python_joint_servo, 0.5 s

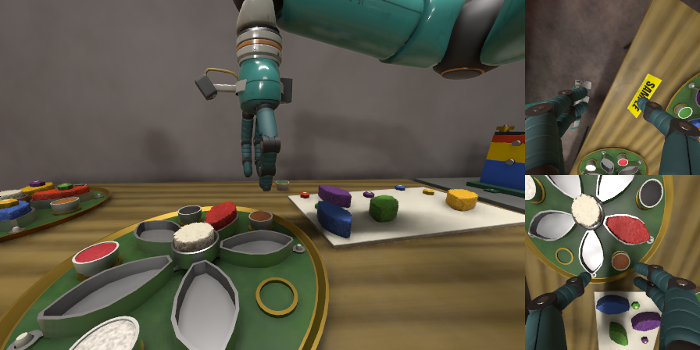R joints 103 54 -60 114 -87 99 -95, 441 -89 111, 0 0 -100, 100 -3 0, 60, tips 0 -39 145, 12 38 147, -12 38 147. L joints 105 131 -76 130 -70 85 33, 305 443 153, 0 1 -100, 99 17 0, 70, tips 0 44 145, 12 -43 146, -12 -43 147. Torso joints 393. Base. Camera 187 -25 170, 94 -26 -23, -26 -96 0
right.servo_j([1.806, 0.943, -1.043, 1.986, -1.510, 1.734, -1.664])
right.gripper.move(0.060)
right.move_thumb(0.000, -0.039, 0.145)
right.move_index(0.012, 0.038, 0.147)
right.move_middle(-0.012, 0.038, 0.147)
left.servo_j([1.826, 2.291, -1.325, 2.270, -1.216, 1.489, 0.581])
left.gripper.move(0.070)
left.move_thumb(0.000, 0.044, 0.145)
left.move_index(0.012, -0.043, 0.146)
left.move_middle(-0.012, -0.043, 0.147)
torso.move(0.393)
base.move(0.000, 0.000, 0.000)

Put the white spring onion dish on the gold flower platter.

right.servo_j([1.780, 0.979, -1.052, 1.802, -1.554, 1.718, -1.651])
right.move_thumb(0.000, -0.039, 0.146)
right.move_middle(-0.012, 0.039, 0.147)
left.move_middle(-0.012, -0.044, 0.147)
